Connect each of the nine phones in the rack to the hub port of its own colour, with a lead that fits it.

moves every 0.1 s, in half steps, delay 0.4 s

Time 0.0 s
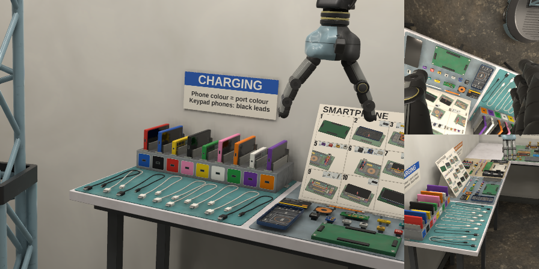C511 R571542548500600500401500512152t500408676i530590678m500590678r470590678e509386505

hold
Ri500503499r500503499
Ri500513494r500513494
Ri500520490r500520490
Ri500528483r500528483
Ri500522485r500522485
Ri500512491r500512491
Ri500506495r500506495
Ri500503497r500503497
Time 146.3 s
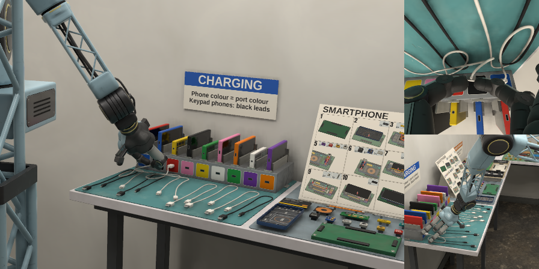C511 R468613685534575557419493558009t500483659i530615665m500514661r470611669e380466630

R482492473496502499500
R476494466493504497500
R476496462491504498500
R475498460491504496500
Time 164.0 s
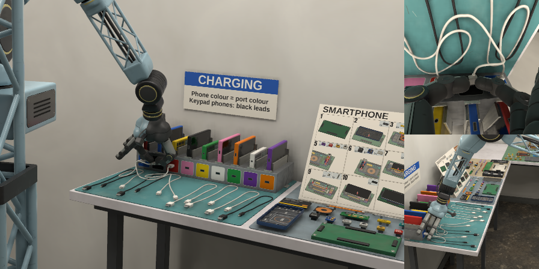C511 R470613693504592538410487541007t500485657i530617664m500516663r470626655e406460628

R503500504497500496500t500513492i500503498m500478487r500499501
R500498502496500493500
R498498502496500491500
R498500500496500491500i500503498
Rm500477486
R500500500497500495500t500508495m500485491
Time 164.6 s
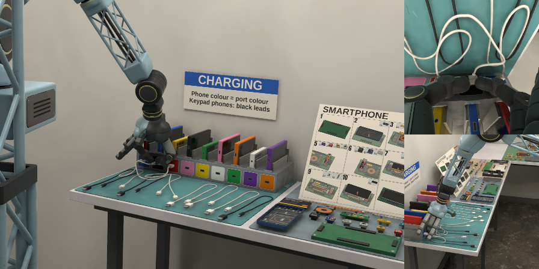C511 R470613693505593537410488541007t500485657i530617664m500516663r470626655e404460628

R499500496
R496500493
R496498489
R495496487
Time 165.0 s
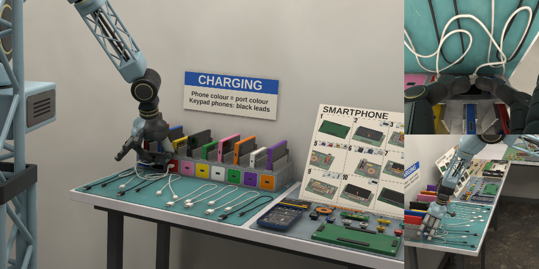C511 R470613693510593535409494542007t500486656i530619662m500516664r470625656e400460629

R494496489
R496498491
hold
R500500498
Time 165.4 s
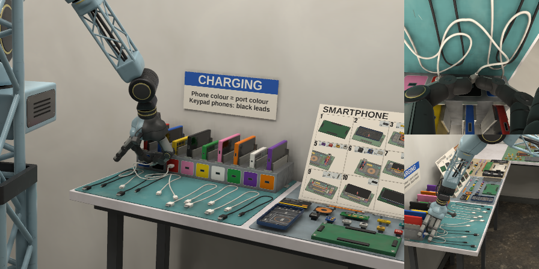C511 R469613691511593534409495542003t500490652i530620661m500516665r470625656e399459628

Ri500503497
hold
Ri500504496
Ri500505496
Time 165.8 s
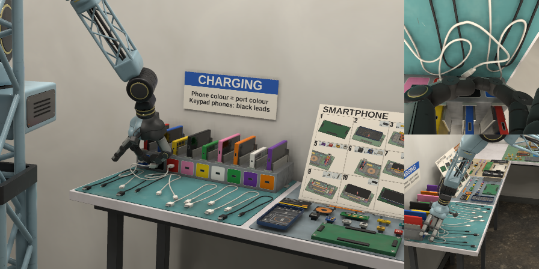C511 R468612690511593534409495541000t500493651i530620661m500512662r470625656e399458628

Ri500503497
Ri500502498
hold
hold
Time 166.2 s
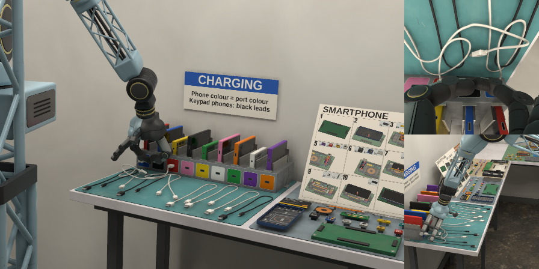C511 R468612690511593534409495541000t500493651i530623658m500511662r470625656e399458628

hold
hold
hold
hold
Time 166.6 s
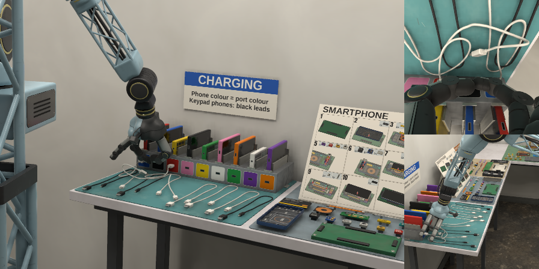C511 R468612690511593534409495541000t500493651i530626655m500511662r470625656e399458628

hold
hold
hold
hold
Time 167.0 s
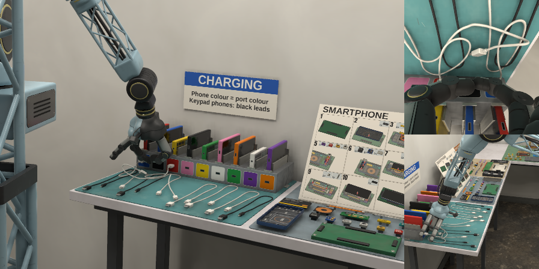C511 R468612690511593534409495541000t500493651i530626655m500511662r470625656e399458628

hold
hold
hold
hold
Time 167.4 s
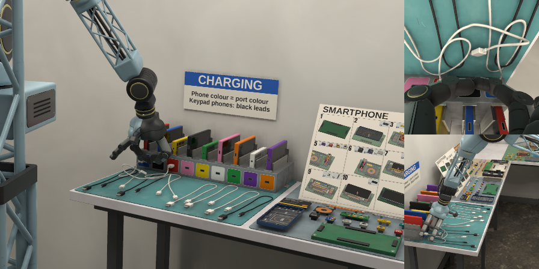C511 R468612690511593534409495541000t500493651i530626655m500511662r470625656e399458628

hold
hold
hold
hold
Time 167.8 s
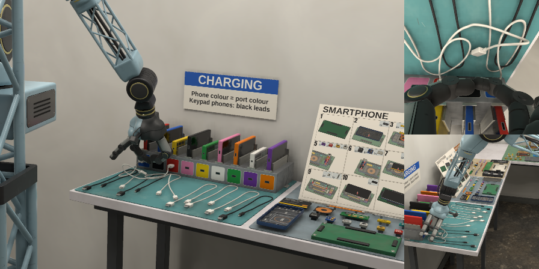C511 R468612690511593534409495541000t500493651i530626655m500511662r470625656e399458628

hold
hold
hold
hold
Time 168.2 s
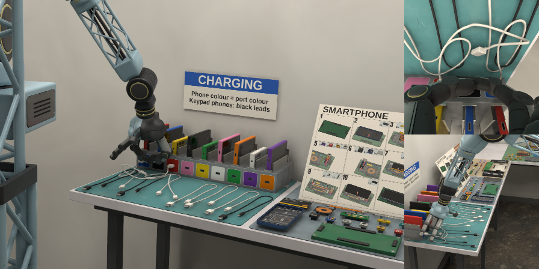C511 R468612690511593534409495541000t500493651i530626655m500511662r470625656e399458628

R500498498t500498504i500499501m500494496r500500501
R497496495t500491507m500503498
R494492491t500488506m500506498
R487490488498504500500t500486505m500510499
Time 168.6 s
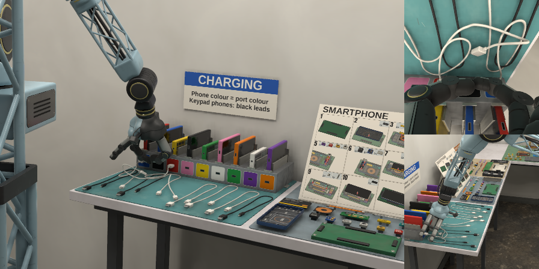C511 R468612690511593534409495541000t500493651i530626655m500511662r470625656e399458628

R483490485494506501500t500490502m500508500
R481494488488510502500
R486496493482514502500
R487498495480518500500t500499500
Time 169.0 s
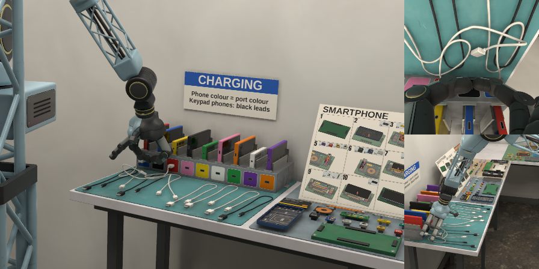C511 R467611688511593534409495542007t500484657i530625656m500514660r470625657e398456627

R487500495480518500500
R489500496480518500500
R491502498479518498500
R489504498479520498500
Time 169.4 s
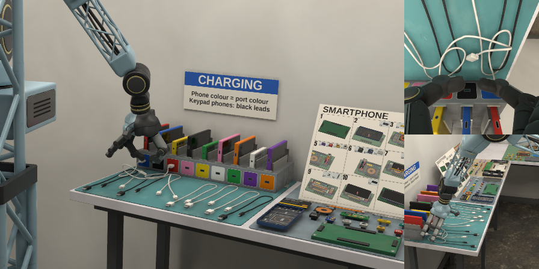C511 R464610686512596524413499550020t500477658i530625656m500521660r470625657e387460628

R489504498479520498500
R493504497481520496500
R494506499481518496500
R496506499485514497500
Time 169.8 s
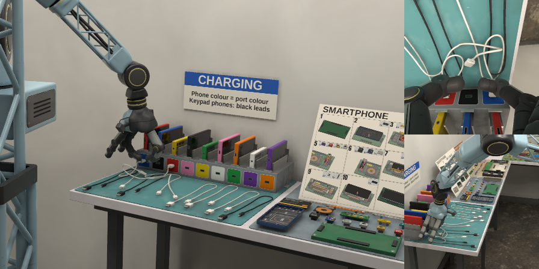C511 R461610685514599507421507561021t500477658i530625656m500521660r470625657e375471630

R498506500489508498500
R500504498496504499500
hold
R500500500500500500500
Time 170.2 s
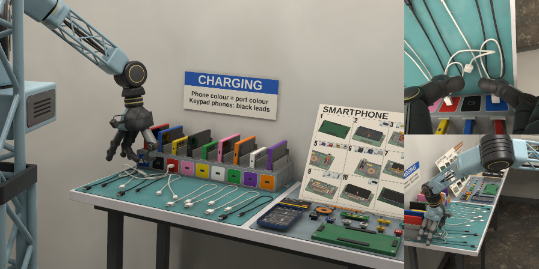C511 R459611684516598492430517569021t500477658i530625656m500521660r470625657e370480632

hold
hold
R501502496
R501506494503502504500
